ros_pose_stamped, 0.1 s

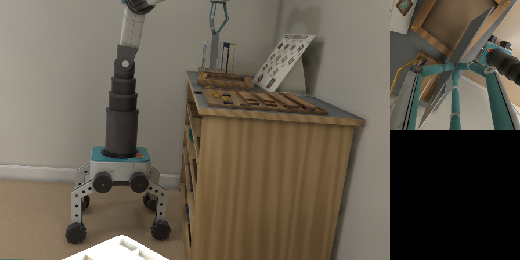R 445 -14 1041, 1 1 -100, -99 15 -1, 0, tips 0 -7 200, 4 4 199, -4 4 199. Base. Camera -105 -1951 1016, 24 94 -23, 97 -22 8
pose: {position: {x: 0.4454, y: -0.0142, z: 1.0411}, orientation: {x: -0.652, y: 0.758, z: -0.001, w: 0.006}}
gripper: {position: 0.0000}
thumb: {thumb_x: 0.0000, thumb_y: -0.0068, thumb_z: 0.1996}
index: {index_x: 0.0042, index_y: 0.0039, index_z: 0.1993}
middle: {middle_x: -0.0044, middle_y: 0.0039, middle_z: 0.1992}
base: {forward: 0.0000, left: 0.0000, turn_left: 0.000}

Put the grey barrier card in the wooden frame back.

pose: {position: {x: 0.4403, y: -0.0751, z: 1.0340}, orientation: {x: -0.681, y: 0.732, z: 0.001, w: 0.001}}
gripper: {position: 0.0113}
thumb: {thumb_x: 0.0000, thumb_y: 0.0088, thumb_z: 0.1939}
index: {index_x: -0.0109, index_y: -0.0070, index_z: 0.1913}
middle: {middle_x: 0.0123, middle_y: -0.0076, middle_z: 0.1914}
base: {forward: 0.0000, left: -0.0001, turn_left: 0.000}
